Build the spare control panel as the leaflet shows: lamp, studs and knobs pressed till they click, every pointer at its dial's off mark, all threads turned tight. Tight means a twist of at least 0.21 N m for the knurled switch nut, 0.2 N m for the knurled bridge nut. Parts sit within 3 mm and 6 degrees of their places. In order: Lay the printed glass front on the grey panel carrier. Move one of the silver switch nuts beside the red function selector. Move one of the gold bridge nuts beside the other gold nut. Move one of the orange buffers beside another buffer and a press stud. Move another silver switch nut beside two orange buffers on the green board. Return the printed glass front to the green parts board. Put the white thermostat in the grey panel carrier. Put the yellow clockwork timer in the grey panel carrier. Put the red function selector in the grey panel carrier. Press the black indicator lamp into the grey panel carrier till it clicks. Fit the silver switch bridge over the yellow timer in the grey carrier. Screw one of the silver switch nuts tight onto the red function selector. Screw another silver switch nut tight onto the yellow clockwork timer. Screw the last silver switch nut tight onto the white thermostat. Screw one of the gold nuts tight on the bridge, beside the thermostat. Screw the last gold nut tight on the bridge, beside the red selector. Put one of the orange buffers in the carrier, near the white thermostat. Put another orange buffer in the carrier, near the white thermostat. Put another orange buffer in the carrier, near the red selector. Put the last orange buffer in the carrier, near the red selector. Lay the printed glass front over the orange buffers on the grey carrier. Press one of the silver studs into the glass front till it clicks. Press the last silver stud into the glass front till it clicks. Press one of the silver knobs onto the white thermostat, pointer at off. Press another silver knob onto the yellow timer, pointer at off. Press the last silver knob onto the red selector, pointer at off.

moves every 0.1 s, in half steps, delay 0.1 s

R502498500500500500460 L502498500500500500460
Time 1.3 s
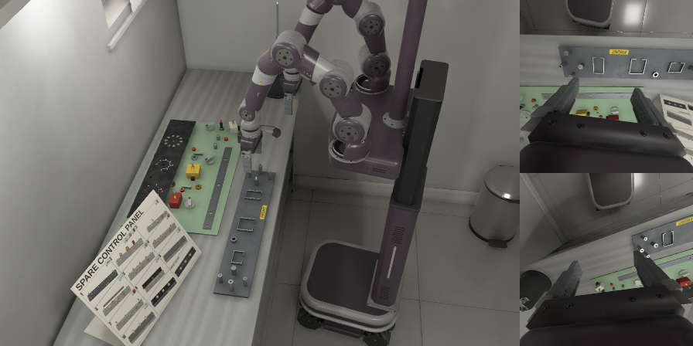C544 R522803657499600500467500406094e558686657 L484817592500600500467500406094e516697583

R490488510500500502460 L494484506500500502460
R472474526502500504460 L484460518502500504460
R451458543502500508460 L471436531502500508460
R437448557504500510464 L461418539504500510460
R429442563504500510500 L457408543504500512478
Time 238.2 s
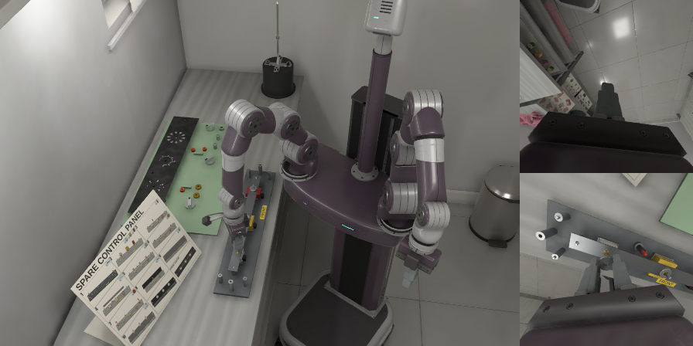C544 R469849526500600500465500594025e483724538 L588795447487598484578500437000e596702515

hold
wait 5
R501500502
R501502502
R501504502
R501506502
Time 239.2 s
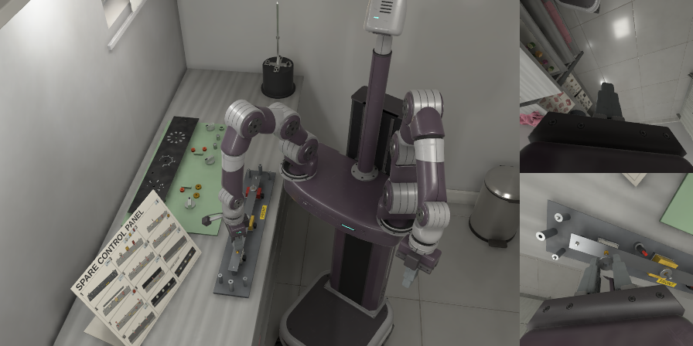C544 R469849526500600500466500594025e482725538 L588795447487598484578500437000e596702515

R503508501
R503510501
R501510502
R501510502
R501508502
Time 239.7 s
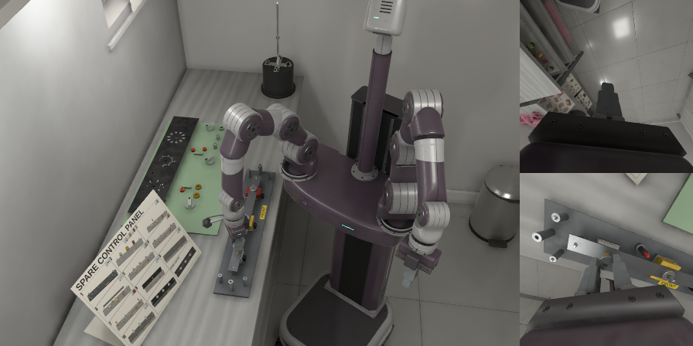C544 R469852526500600500466500594025e481727536 L588795447487598484578500437000e596702515

R501508502
R501508502
R503510501
R503510501
R500508500
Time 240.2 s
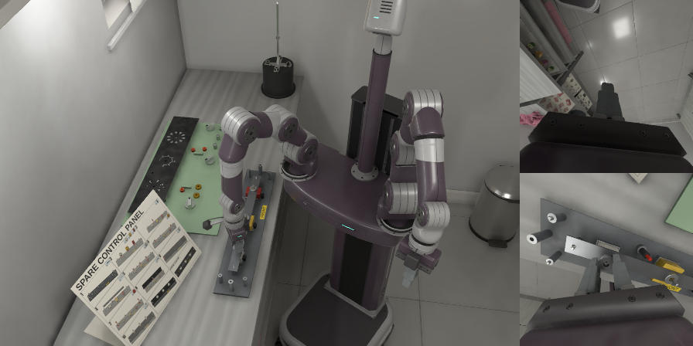C544 R469855526500600500466500594025e479729535 L588795447487598484578500437000e596702515

R500508500
R501508502
R501510502
R501508502
R501506502
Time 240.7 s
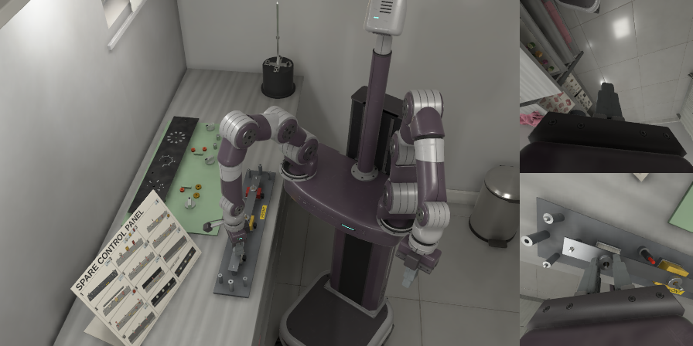C544 R469857526500600500466500594025e478732534 L588795447487598484578500437000e596702515

hold
R501498502
hold
hold
hold
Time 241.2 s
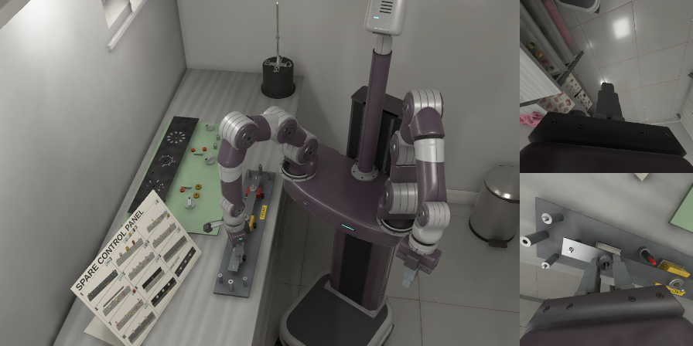C544 R469858526500600500466500594025e478732534 L588795447487598484578500437000e596702515

hold
hold
R502498499500546500500
R502498499500592500500
R502498499501614502500
R500498500503616501500
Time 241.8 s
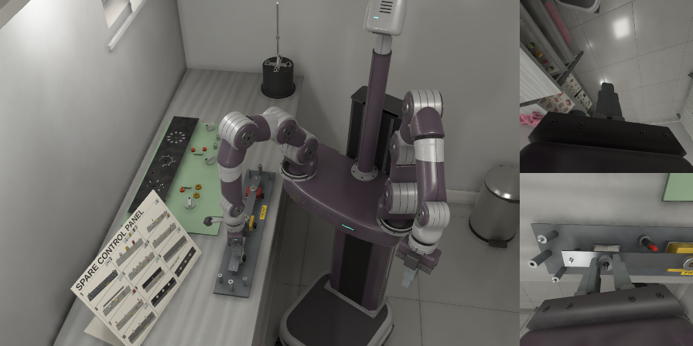C544 R469858525500600499518501598025e477731534 L588795447487598484578500437000e596702515

R500498500502618499500e501500497 Le500498500
R502498499502618499500
R502498499501616502500
R500498500501616502500
R499498498502616499500
